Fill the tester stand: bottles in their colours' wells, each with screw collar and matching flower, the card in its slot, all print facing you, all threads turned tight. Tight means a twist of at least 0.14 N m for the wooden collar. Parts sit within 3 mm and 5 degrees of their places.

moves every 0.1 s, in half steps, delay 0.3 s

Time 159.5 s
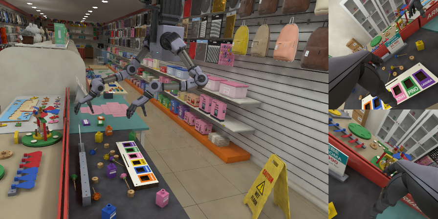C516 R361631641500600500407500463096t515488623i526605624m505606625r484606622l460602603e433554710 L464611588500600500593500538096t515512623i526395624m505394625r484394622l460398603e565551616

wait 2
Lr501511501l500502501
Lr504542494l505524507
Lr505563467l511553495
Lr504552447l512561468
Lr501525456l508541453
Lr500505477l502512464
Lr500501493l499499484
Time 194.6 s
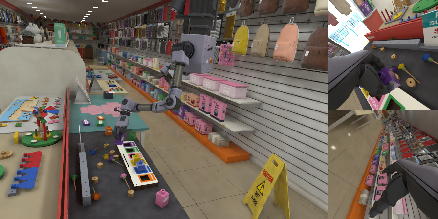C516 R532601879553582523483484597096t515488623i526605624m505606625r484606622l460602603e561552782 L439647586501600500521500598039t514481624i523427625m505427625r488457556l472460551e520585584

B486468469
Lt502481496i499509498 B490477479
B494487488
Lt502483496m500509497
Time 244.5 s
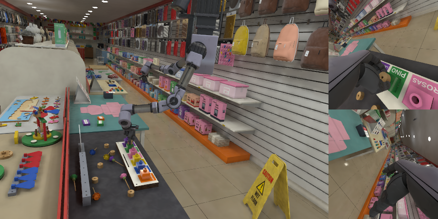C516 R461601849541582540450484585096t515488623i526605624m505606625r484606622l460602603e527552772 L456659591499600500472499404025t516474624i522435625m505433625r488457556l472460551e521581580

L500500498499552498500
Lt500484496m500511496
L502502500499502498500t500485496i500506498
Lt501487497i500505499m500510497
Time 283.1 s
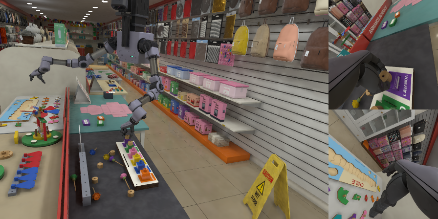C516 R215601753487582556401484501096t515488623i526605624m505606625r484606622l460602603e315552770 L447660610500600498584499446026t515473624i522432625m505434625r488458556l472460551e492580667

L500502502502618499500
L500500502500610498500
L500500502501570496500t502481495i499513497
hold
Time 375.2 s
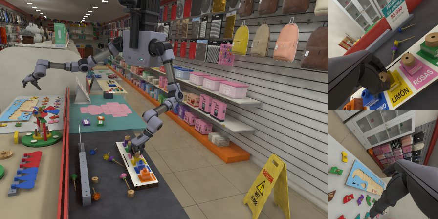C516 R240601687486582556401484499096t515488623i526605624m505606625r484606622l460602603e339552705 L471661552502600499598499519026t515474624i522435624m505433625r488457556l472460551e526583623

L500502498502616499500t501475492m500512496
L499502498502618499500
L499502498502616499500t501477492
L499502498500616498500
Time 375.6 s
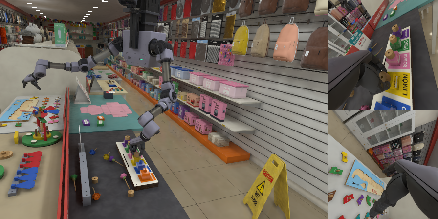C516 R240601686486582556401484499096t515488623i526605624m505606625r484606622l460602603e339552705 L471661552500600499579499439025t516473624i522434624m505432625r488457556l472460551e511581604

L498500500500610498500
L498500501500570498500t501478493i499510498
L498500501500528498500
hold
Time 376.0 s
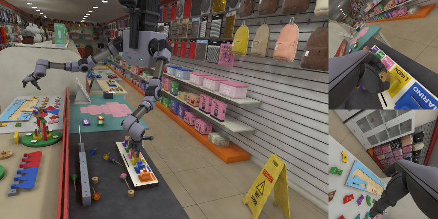C516 R240601686486582556401484499096t515488623i526605624m505606625r484606622l460602603e339552705 L472661551499600499505500400025t515473624i522434624m505432625r488457556l472460551e486574594

Lt501479493i499509497m500512496
Lt501486496i500506498m500508497
L498500500500496500500t500495499i500502499m500503499
L498500500500484500500t500501500i500500501m500499500
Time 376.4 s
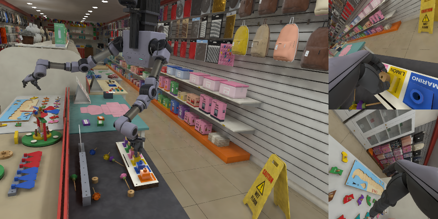C516 R240601686486582556401484499096t515488623i526605624m505606625r484606622l460602603e339552705 L472661551500600500474500404025t515473624i522434625m505432625r488457556l472460551e480573594

L500500500500446500500i500499500
L500500502500408500500i500499500m500499500
L501500502500390500500t501500500i500499500m500499500
L500500502500386500500t500502500i500497500m500497500
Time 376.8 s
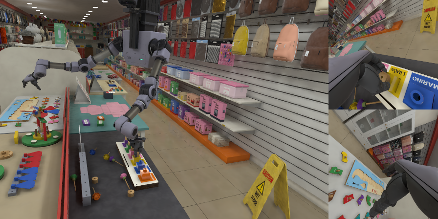C516 R240601687486582556401484499096t515488623i526605624m505606625r484606622l460602603e339552705 L471661551500600500479500402028t515475624i522434625m505431625r488457556l472460551e480572593

L500500500500384502500t500505500i501494500m500496500r500501503l500501502
L500498500500386502500t500505500i501494500m500496500r500502506l500501504
L500498502501382502500t500503500i500496500m500499500r500503507l500501504
L498500501499382504500i500499500r500502506l500501505
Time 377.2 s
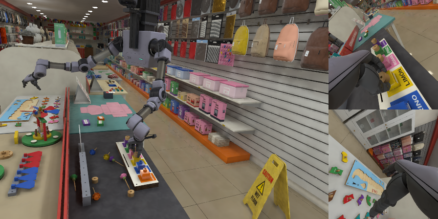C516 R240601687486582556401484499096t515488623i526605624m505606625r484606622l460602603e339552705 L471661552501600499552499415032t515476624i522431625m505429625r488457556l472460551e499578598

L498500501497384503500r500500505l500501504
L500498502498384501500l500501504
L498498500500390502500
L496498499497394503500r500500501
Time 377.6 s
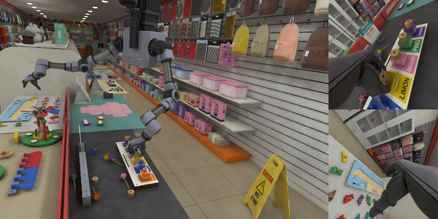C516 R240601686486582556401484499096t515488623i526605624m505606625r484606622l460602603e339552705 L471661551502600500598498482040t515480624i523426625m505426625r489460563l473461555e521582613

L498500500496400501500
L498500501498404500500
L498500500498402500500
L499500498498400500500
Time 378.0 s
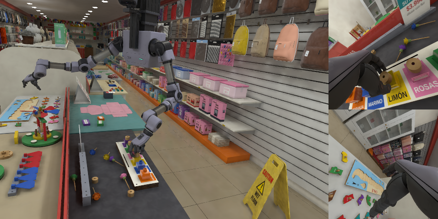C516 R240601686486582556401484499096t515488623i526605624m505606625r484606622l460602603e339552706 L471661551500600501580499560040t515481624i523426625m505426625r489460566l473462559e525586632

L498500500499402498500
L499500498499394498500
L499500498499386498500
L500498498499384498500
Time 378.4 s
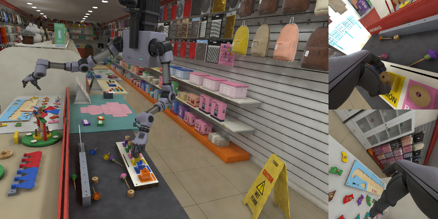C516 R240601687486582556401484499096t515488623i526605624m505606625r484606622l460602603e339552705 L471661551499600502520499598040t515481624i523426625m505426625r489460566l473462559e513589643

L500498498499392496500
L500498498499434496500
L500498498499474498500
L503500503
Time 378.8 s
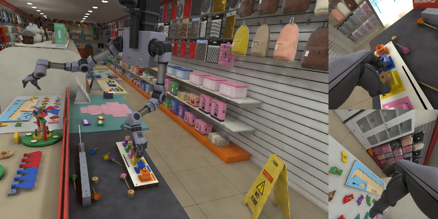C516 R240601687486582556401484499096t515488623i526605624m505606625r484606622l460602603e339552706 L471661551498600501442499581040t515481624i523426625m505426625r489460566l473462559e496590640

hold
hold
hold
L500500500502504500500t500497500i500503500m500503500
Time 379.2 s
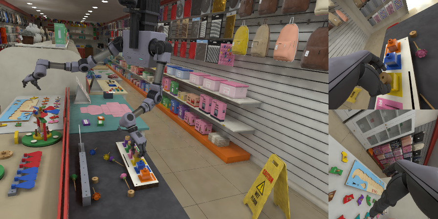C516 R240601687486582556401484499096t515488623i526605624m505606625r484606622l460602603e339552705 L471661551500600499420500560040t515481624i523426625m505426625r489460566l473462559e490589635

L498500500500510500500t500494500i499506500m500507500
L500500500500512500500t500491500i499509500m500510500
L500500500500518500500t500490500i499510500m500505500
L500500500500550500500t500503500i500505500m500500499
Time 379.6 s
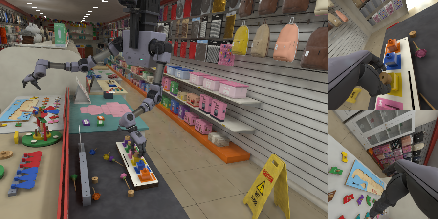C516 R240601687486582556401484499096t515488623i526605624m505606625r484606622l460602603e339552705 L471661551500600500421500561039t515480624i523426625m505427625r489460566l473462559e490589635

L500502500500584500500t500499500i500500499m500502499
L503504503500604500500t501486496i500505498m500509497r500500498l500500499
L501502502500606500500t502471491i499511496m500514495r500500497l500500497
L501502502500606500500t503463485i499516495m500517493
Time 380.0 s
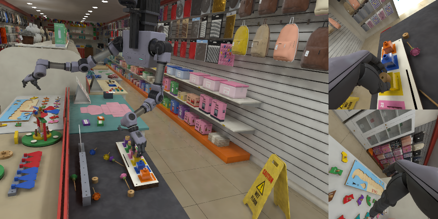C516 R240601686486582556401484499096t515488623i526605624m505606625r484606622l460602603e339552705 L470660551500600500435500576027t515476625i522435626m505432626r489460566l473462559e493590638

L502502500500604502500t503465486r500500497
L504500501500602502500m500517493r500500497l500500498
L504500501500600502500t502467487i499516495l500500498
L502502500500600502500r500500497l500500498
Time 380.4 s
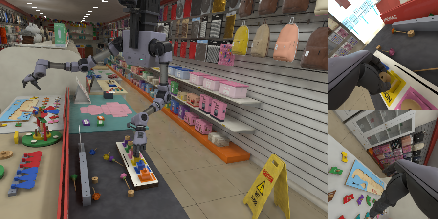C516 R240601687486582556401484499096t515488623i526605624m505606625r484606622l460602603e339552705 L470661551501600501506499600025t516474624i522435625m505434625r489460564l473462557e509590644

L502502500500602500500l500499498
L502502500502604500500
L502502499502606500500m500518493r500499497l500499498
L502502499501588502500
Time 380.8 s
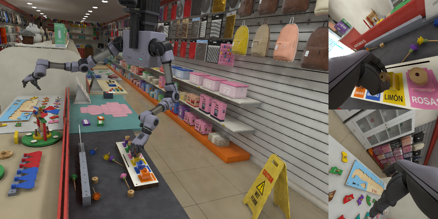C516 R240601687486582556401484499096t515488623i526605624m505606625r484606622l460602603e339552705 L470661552501600500572500570025t515474624i522435625m505434625r489460560l473462554e523587636

L500502498501562502500
L500502498502544500500r500499499l500499499
L502502499502538500500
L500502498502536500500
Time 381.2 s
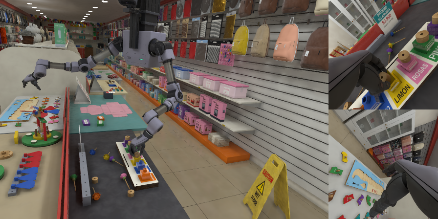C516 R240601686486582556401484499096t515488623i526605624m505606625r484606622l460602603e339552705 L471661552500600499600500505025t515474624i522435625m505434625r488459557l473461552e525583619

L500502498500534498500
L500502500500536498500
L500502498500536500500
L500502498500536500500
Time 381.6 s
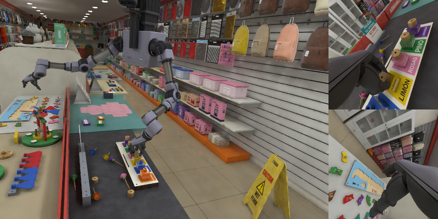C516 R240601687486582556401484499096t515488623i526605624m505606625r484606622l460602603e339552705 L471661552499600500597501475025t515474624i522435625m505433625r488458556l472460551e521582612

L500502498500536498500
L500502498500538498500
L500502498500538500500
L500502498500530500500t500468488m500517493r500499500
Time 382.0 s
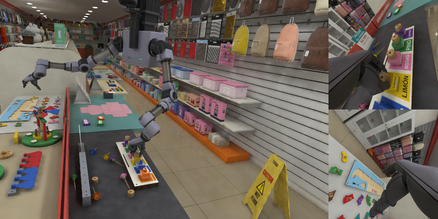C516 R240601687486582556401484499096t515488623i526605624m505606625r484606622l460602603e339552705 L471661552499600500587500451025t516474624i522435625m505433625r488458556l472460551e514581607

L500500498500520498500
L500500498500514498500
L500500500500496500500
hold
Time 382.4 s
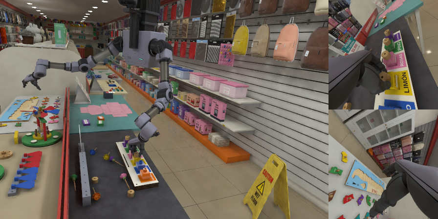C516 R240601687486582556401484499096t515488623i526605624m505606625r484606622l460602603e339552705 L471661552499600500572501431025t517474624i522435625m505434625r488458556l472460551e507580602

hold
hold
hold
L499500498t499480494i499510497m500511496
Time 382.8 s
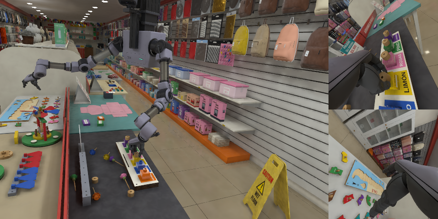C516 R240601687486582556401484499096t515488623i526605624m505606625r484606622l460602603e339552705 L471661552499600500572501430025t516474624i522435625m505434625r488457556l472460551e507580602

L499502498t500497500i500502500m500502500
L499500498t500501500i500499500m500499500
L500496498
L500486500500496500500t499500500i500499500m500499500
L504476501500488500500t499500500i500499500m500499500
L512468503500466500500t500503500i500496500m500496500
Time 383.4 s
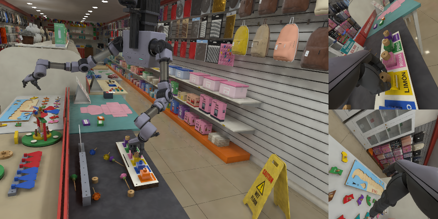C516 R240601687486582556401484499096t515488623i526605624m505606625r484606622l460602603e339552705 L471661552499600500572500430029t517476624i522434625m505432626r488457556l472460551e507580602

L517466504500442500500t499506499i501492499m500492499r500502504l500501503
L524474510500420500500t499508500i501490500m500491500r500503506l501502505
L526484513501406502500t499509500i501489500m500490500r500503507l501502506
L525488515501400502500t500510500i501489500m500490500r500501506
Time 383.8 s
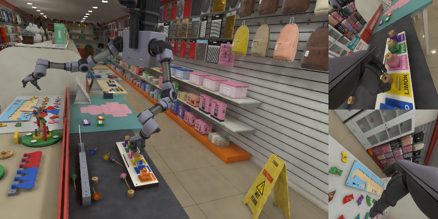C516 R240601686486582556401484499096t515488623i526605624m505606625r484606622l460602603e339552705 L472656552500600499583500444033t516478624i522431625m505429626r488457556l472460551e514580605

L528488513500398502500t500509500i501491500m500492500l500500503
L526490513500402502500l500500502
L524490510500406502500r500500501
L522490510498408501500r500500501
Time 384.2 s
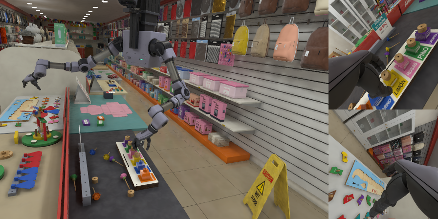C516 R240601686486582556401484499096t515488623i526605624m505606625r484606622l460602603e339552705 L478652555501600500599499511057t515489624i524417625m505417626r489460564l473462557e537578619

L522490510498410500500
L522492510498412500500
L521492507498416500500
L516494508498436500500
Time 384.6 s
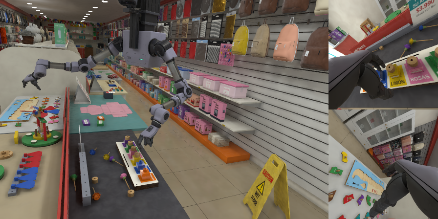C516 R240601687486582556401484499096t515488623i526605624m505606625r484606622l460602603e339552705 L483649557500600501570500572065t515493624i524414625m505414626r489460566l473462559e543578637

L511496505498456500500
L508498502499478498500
L502500500500492498500
hold
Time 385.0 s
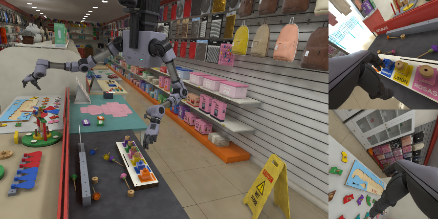C516 R240601687486582556401484499096t515488623i526605624m505606625r484606622l460602603e339552706 L487647558499600500523501597065t515493624i524414625m505414626r489460566l473462559e537581649

hold
B500500499
B502504492
B507511480
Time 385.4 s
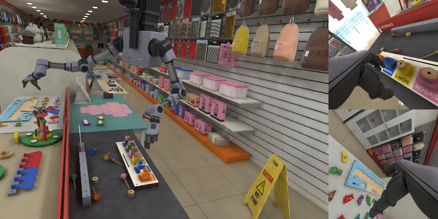C516 R240601687486582556401484499096t515488623i526605624m505606625r484606622l460602603e339552705 L488647559500600500517500599065t515493624i524414625m505414626r489460566l473462559e534582651

B512519465
B516526452
B520531440
B522535433
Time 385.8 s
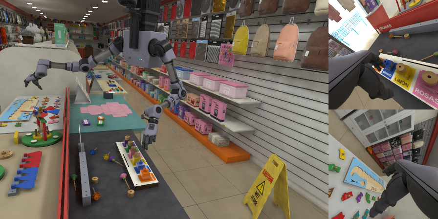C516 R242601692488582556401484503096t515488623i526605624m505606625r484606622l460602603e341552707 L484648555500600500521500598065t515493624i524414625m505414626r489460566l473462559e534582646

B524537429
B525538426
B525537429
B523534434
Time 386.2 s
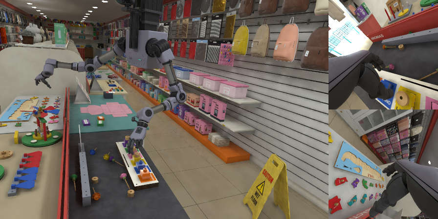C516 R251601717498582558404484521096t515488623i526605624m505606625r484606622l460602603e351552712 L464648537500600500538500592065t515493624i524414625m505414626r489460566l473462559e531582621

B519530442
B516525451
B512518465
B507511479
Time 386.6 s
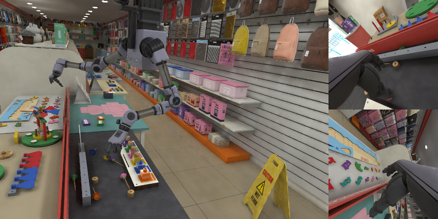C516 R268601741510582556410484540096t515488623i526605624m505606625r484606622l460602603e364552717 L439647521500600500557500582065t515493624i524414625m505414626r489460566l473462559e521582589

hold
hold
hold
hold
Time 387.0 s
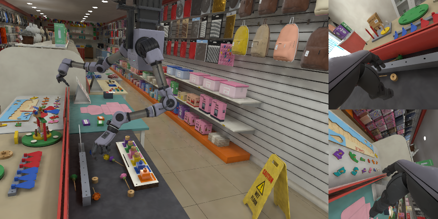C516 R277601751516582555414484549096t515488623i526605624m505606625r484606622l460602603e372552718 L426647516500600500564500577065t515493624i524414625m505414626r489460566l473462559e513582573

hold
hold
L497506495500486500500
L494514490500470500500
L485524484500446500500
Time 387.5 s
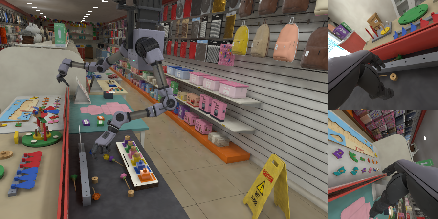C516 R277601751516582555414484549096t515488623i526605624m505606625r484606622l460602603e372552718 L426647516500600500564500577065t515493624i524414625m505414626r489460566l473462559e513582573

L482534475500426500500
L479540470500410500500
L479542470500406500500
L480542472498416500500
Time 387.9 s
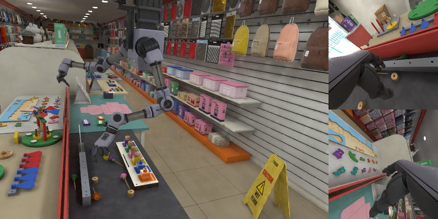C516 R277601751516582555414484549096t515488623i526605624m505606625r484606622l460602603e372552718 L425650514500600500546500589065t515493624i524414625m505414626r489460566l473462559e506585575

L485538478499434498500
L493532488500458498500
L496524493500480500500
L499514498
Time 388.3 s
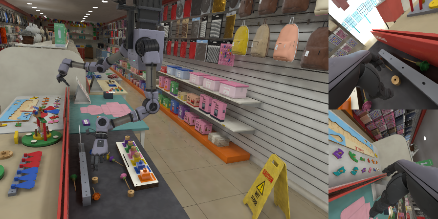C516 R276601751516582555414484548096t515488623i526605624m505606625r484606622l460602603e372552718 L421659508499600500483500599065t515493624i524414625m505414626r489460566l473462559e484590575

L500506500500498498500
hold
L500500500500500500500
hold
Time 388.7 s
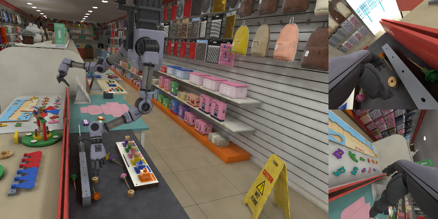C516 R277601751516582555414484549096t515488623i526605624m505606625r484606622l460602603e372552718 L420665506500600500463500593065t515493624i524414625m505414626r489460566l473462559e475590573

L500500500
L498502500t500498500i500502500m500502500
L500510500t500494500i499505500m500505500
L500518498t500491500i499509500m500509500
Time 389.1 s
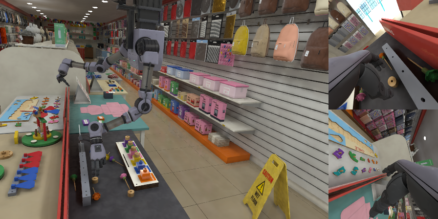C516 R277601751516582555414484549096t515488623i526605624m505606625r484606622l460602603e372552718 L420665506500600500463500593065t515493624i524414625m505414626r489460566l473462559e474590573

L500534498t500489500i499511500m500511500
L499546498t500489500i499511500m500511500
L500548500t500490500i499511500m500511500
L500540500t500490500i500505500m500506500
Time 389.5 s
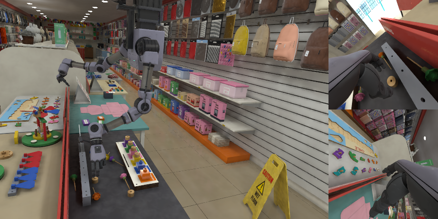C516 R277601751516582555414484549096t515488623i526605624m505606625r484606622l460602603e372552718 L420667506500600500463500593055t515489624i524418625m505419626r489460566l473462559e474589573

L500528500t500498500i500505500m500505500
L500516500t500501500i500501500m500501500
L500506500t501490497i499508498m500507497r500500499l500500499
Lt502476493i499512497m500512495r500500497l500500497
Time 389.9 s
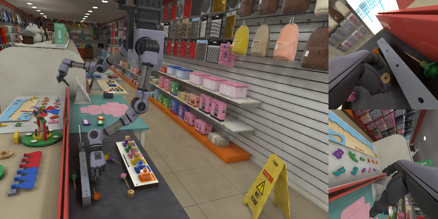C516 R277601751516582555414484549096t515488623i526605624m505606625r484606622l460602603e372552718 L420676506500600500463500593031t515477624i522431625m505432626r489460566l473462559e468589571

Lt503471490i499515495m500514494
Lt503473491m500512495r500500497
Li499516495m500512495r500500497l500500498
Lt502476492i499515496m500512496l500500498
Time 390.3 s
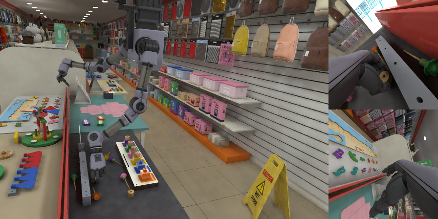C516 R277601751516582555414484549096t515488623i526605624m505606625r484606622l460602603e372552718 L420679506500600500463500593026t515475624i522433625m505435624r489460565l473462558e467589571

Lt502479494i499513497m500510497r500500497l500500498
L500492500t502481494i499511497m500509497r500499497l500499498
L500482500500496500500t502484496i499510498m500508498l500499498
L498464501500484500500t502487497i499508498m500506498r500499497l500499498
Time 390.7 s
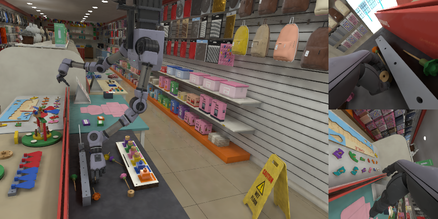C516 R277601751516582555414484549096t515488623i526605624m505606625r484606622l460602603e372552718 L419679506500600500463500593025t515474624i522433625m505436624r489460561l473462555e467589571

L493448504500468500500t501489498i499507498m500505498r500499498l500499498
L487432509500444500500t501491498i500506498m500504498r500499498
L484426513500428500500t501492499i500505499m500503499r500499499l500499499
L481426512500422500500t501491498r500499499l500499499
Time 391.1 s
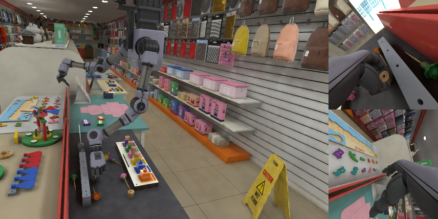C516 R277601751516582555414484549096t515488623i526605624m505606625r484606622l460602603e372552718 L419674506500600500458500591026t515475624i522433626m505435625r488459558l473461553e468589571

L483434512500426498500t501488497i499506498m500504498
L487452509500444498500
L492468506500464498500t501489497
L498484501502482499500t501487497i499508498m500506498
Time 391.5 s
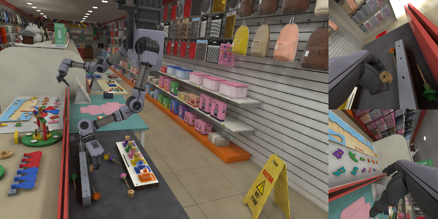C516 R277601751516582555414484549096t515488623i526605624m505606625r484606622l460602603e372552718 L416659508499600500421499561027t515476624i522433625m505435625r488458556l472460551e460587570

Lt502483496i499510498m500507498
L500500500t502480494i499511497m500509497
hold
Lt502483495i499510497m500507497 B499500500
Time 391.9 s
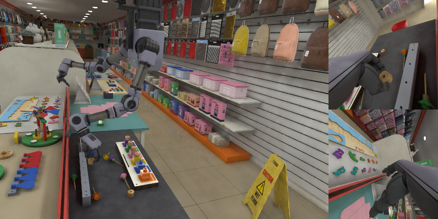C516 R277601751516582555414484549096t515488623i526605624m505606625r484606622l460602603e372552718 L414652510500600500406500535026t515475624i522433625m505435625r488457556l472460551e454585566

Lt502484496 B494501500
Lt502485497m500507498 B483502500
Lt502485496i499509498m500506498 B470504500
B459506500
